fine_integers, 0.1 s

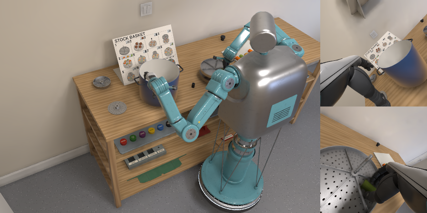R 398 -96 918, -1 0 -100, 66 -75 0, 32, tips 15 23 125, 21 70 126, 4 70 125. L 293 520 1092, 34 -6 -94, -92 16 -34, 96, tips 15 12 123, 21 -106 124, 4 -106 125. Base. Camera -748 1096 2128, 61 -37 -70, -50 -87 3
39789,-9645,91753,29392,11048,-108,3169,1485,2325,12463,2116,6980,12564,363,7009,12523,29250,52025,109199,-18580,22154,-3928,9600,1515,1196,12310,2121,-10564,12425,409,-10618,12530,0,0,0

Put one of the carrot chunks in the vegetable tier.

40212,-10711,94909,29487,10795,-76,3570,1485,2131,12463,2116,7265,12564,458,7199,12523,29242,52024,109211,-18579,22153,-3929,9600,1514,1196,12310,2122,-10564,12425,408,-10618,12530,-17,-25,-5
